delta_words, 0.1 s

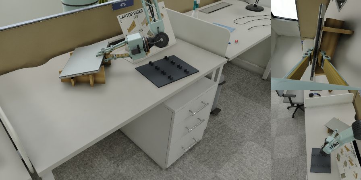R -189 607 1102, -96 22 -15, 22 97 -2, 17. Camera 718, 0 61 79, 100 0 0

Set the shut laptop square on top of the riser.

R right 0 tipaway 0 open 10
